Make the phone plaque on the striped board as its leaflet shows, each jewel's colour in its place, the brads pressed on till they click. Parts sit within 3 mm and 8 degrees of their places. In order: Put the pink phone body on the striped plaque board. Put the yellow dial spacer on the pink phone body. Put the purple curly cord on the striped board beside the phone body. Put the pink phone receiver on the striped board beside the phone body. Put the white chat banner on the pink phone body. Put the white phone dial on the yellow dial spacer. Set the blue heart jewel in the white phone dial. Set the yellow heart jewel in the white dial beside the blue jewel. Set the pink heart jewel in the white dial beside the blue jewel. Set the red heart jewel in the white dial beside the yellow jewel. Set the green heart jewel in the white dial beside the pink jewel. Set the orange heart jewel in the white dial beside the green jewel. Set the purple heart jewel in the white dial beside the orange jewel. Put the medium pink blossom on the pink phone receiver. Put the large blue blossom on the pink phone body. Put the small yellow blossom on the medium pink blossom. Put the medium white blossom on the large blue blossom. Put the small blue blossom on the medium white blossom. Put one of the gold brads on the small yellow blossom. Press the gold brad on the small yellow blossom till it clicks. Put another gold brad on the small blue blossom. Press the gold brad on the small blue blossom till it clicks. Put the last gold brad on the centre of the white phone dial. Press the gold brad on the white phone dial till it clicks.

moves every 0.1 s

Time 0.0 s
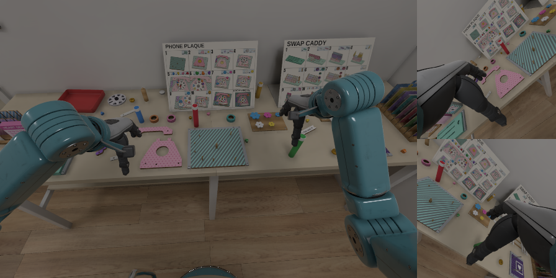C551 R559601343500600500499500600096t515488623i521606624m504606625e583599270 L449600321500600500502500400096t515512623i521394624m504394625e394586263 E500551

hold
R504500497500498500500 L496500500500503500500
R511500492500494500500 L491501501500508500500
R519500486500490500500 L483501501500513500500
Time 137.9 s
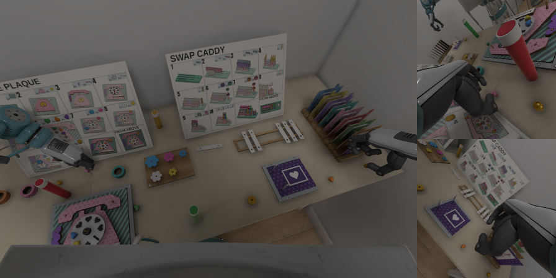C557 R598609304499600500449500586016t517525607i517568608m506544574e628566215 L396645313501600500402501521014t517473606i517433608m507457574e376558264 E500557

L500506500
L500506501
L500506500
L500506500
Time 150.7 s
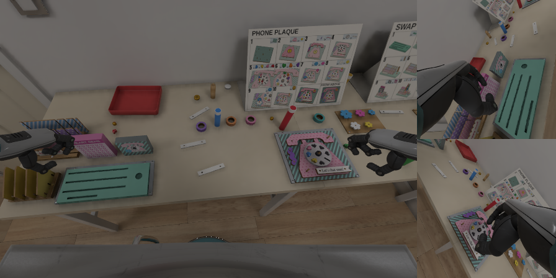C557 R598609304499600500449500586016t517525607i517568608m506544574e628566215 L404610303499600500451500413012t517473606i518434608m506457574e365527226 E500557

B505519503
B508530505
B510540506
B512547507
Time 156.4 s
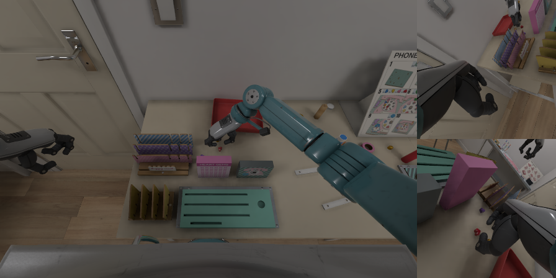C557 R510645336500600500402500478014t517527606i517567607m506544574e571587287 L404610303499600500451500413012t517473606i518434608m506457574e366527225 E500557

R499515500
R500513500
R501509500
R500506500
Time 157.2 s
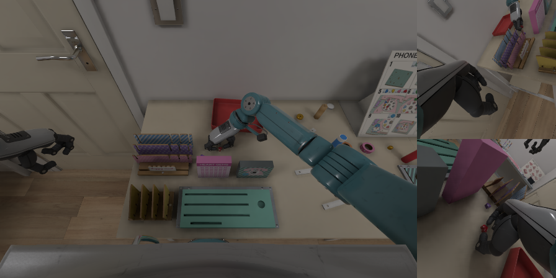C557 R510652336500600500402500478013t517527606i517566607m506544574e568588286 L404610303499600500451500413012t517473606i518434608m506457574e366527225 E500557

hold
Rt500504500i500495500
Ri500495500
hold
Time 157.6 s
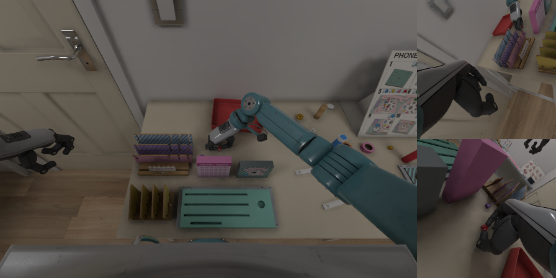C557 R510652336500600500402500478005t518532606i518560608m506544574e568588286 L404610303499600500451500413012t517473606i518434608m506457574e366527225 E500557

Rt500502500i501495500
Rt500499499i500499499
Rt501501498i501498498m500500499
Rt501504497i501496497m500500497
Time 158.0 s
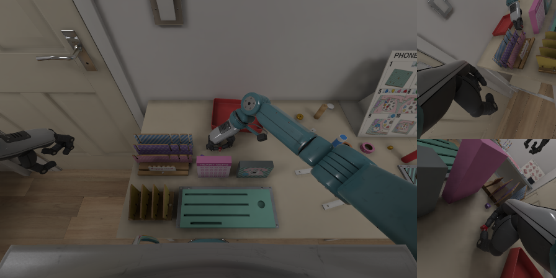C557 R510652336500600500402500478005t517531606i518558607m506544574e568588286 L404610303499600500451500413012t517473606i518434608m506457574e366527225 E500557

hold
Rt500505499i500495499m500500497
Ri501494498m500500497
Rm500500497
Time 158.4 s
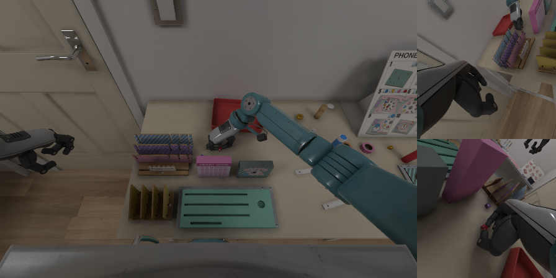C557 R510652336500600500402500478003t518533606i518558608m507544570e568588286 L404610303499600500451500413012t517473606i518434608m506457574e366527225 E500557

Rt500505498i501494497m500500497
Rm500500497
R500495500
R500490500500501500500m500500497
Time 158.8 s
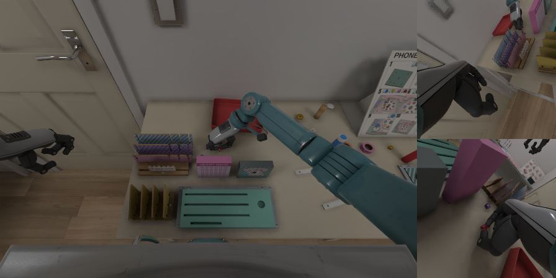C557 R510651336500600500402500478003t518533606i518558608m507544566e569588286 L404610303499600500451500413012t517473606i518434608m506457574e366527225 E500557

R501481500500503500500
R503474498500506500500
R508469496500513500500m500501498
R511467494500518500500
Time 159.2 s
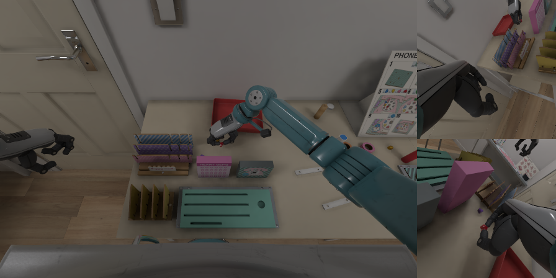C557 R511641335500600500401500488003t518533606i518558608m507544564e576589284 L404610303499600500451500413012t517473606i518434608m506457574e366527225 E500557

R511467494500519501500
R509469495499518501500
R507473496499514500500
R504478497499508500500
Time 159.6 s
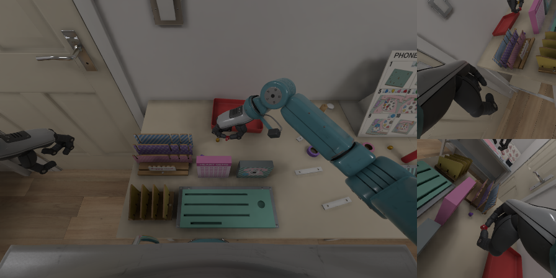C557 R516627333500600500401500514003t518533606i518558608m507545563e586589280 L404610303499600500451500413012t517473606i518434608m506457574e366527225 E500557

R502487499500504500500
hold
R500499500
R500500500
B500499500
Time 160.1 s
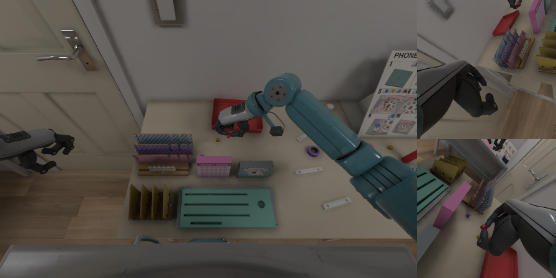C557 R516624333500600500402500517003t518533606i518558608m507545563e587589280 L404610303499600500451500413012t517473606i518434608m506457574e366527225 E500557

B499497500
B498492500
B496486500
B495480500
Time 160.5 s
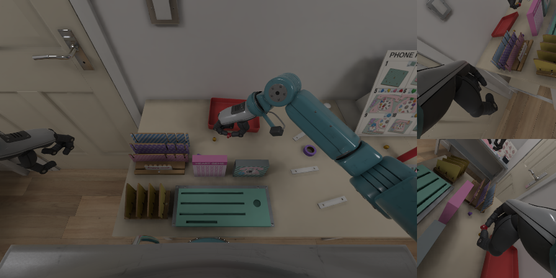C557 R516624333500600500401500517003t518533606i518558608m507545563e586589280 L404610303499600500451500413012t517473606i518434608m506457574e365527226 E500557

B493474499
B492469499
B490464500
B489459500
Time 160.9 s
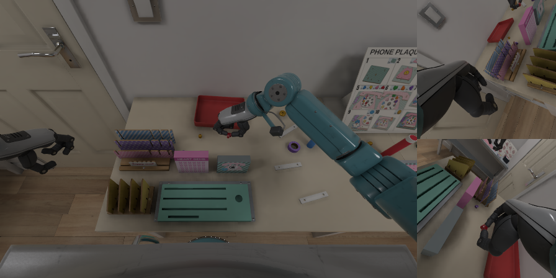C557 R516624333500600500401500517003t518533606i518558608m507545563e585588280 L404610303499600500451500413012t517473606i518434608m506457574e364527226 E500557

B488454499
B487450499
B485446499
B484442500
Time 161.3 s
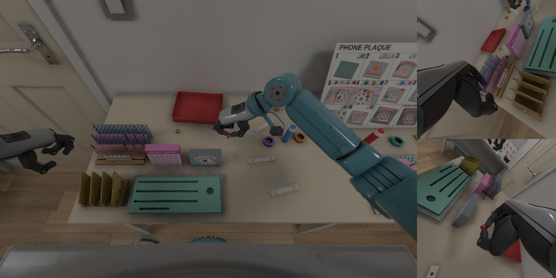C557 R516624333500600500401500517003t518533606i518558608m507545563e584589280 L404610303499600500451500413012t517473606i518434608m506457574e363527226 E500557

B484439500
B483437499
B483435499
B482433499
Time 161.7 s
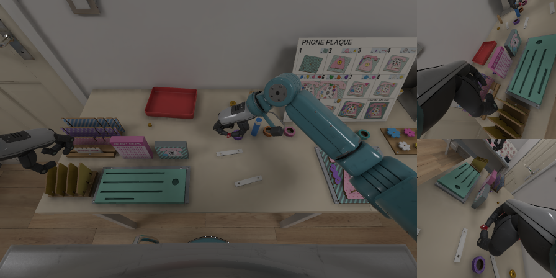C557 R516624333500600500401500517003t518533606i518558608m507545563e587589280 L404610303499600500451500413012t517473606i518434608m506457574e366527225 E500557

B482431499
B481431499
B481431499
B482431499
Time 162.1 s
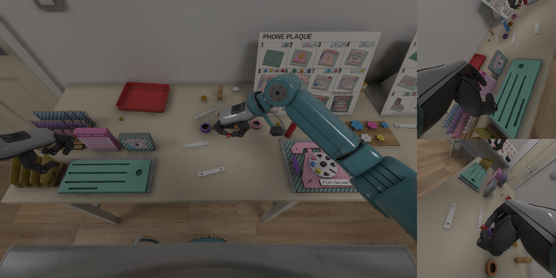C557 R516624333500600500401500517003t518533606i518558608m507545563e583589281 L404610303499600500451500413012t517473606i518434608m506457574e362527226 E500557

B482432499
B482433499
B483435499
B483437500
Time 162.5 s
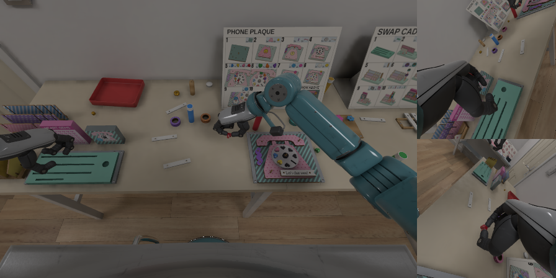C557 R516624333500600500401500517003t518533606i518558608m507545563e583589281 L404610303499600500451500413012t517473606i518434608m506457574e362527226 E500557

B484440500
Rt499505498i501493496 B485444499
B486448499
B487452499
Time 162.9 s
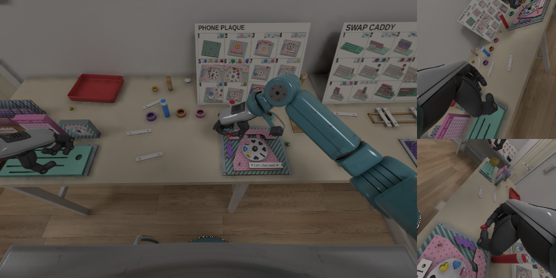C557 R516624333500600500401500517003t518533606i518558608m507545563e584589280 L404610303499600500451500413012t517473606i518434608m506457574e363527226 E500557

B488456499
B490460500
B491465500
B492471500
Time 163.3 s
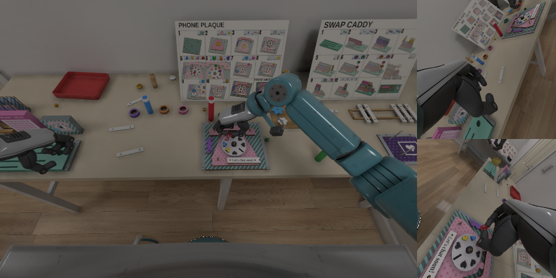C557 R516624333499600500401499517003t518533606i518558608m507545563e585589280 L404610303499600500451500413012t517473606i518434608m506457574e364527226 E500557

B494477499
B495483500
B497488500
hold
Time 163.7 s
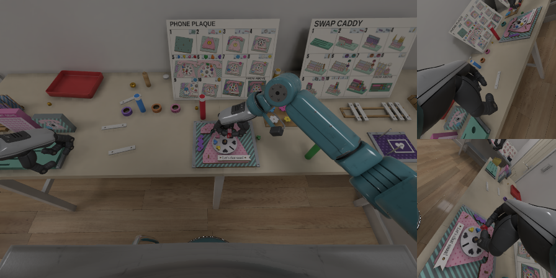C557 R516624333499600500401499517003t518533606i518558608m507545563e586589280 L404610303499600500451500413012t517473606i518434608m506457574e365527226 E500557

hold
hold
hold
hold
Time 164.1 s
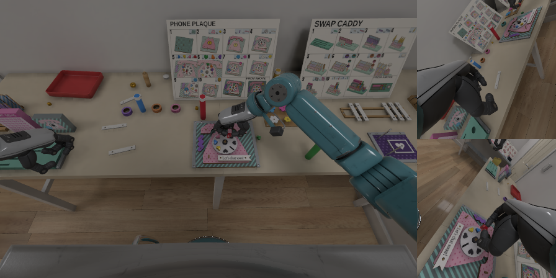C557 R516624333500600500401500517003t518533606i518558608m507545563e587589280 L404610303499600500451500413012t517473606i518434608m506457574e366527225 E500557

hold
hold
R500501500
R500506500500503500500
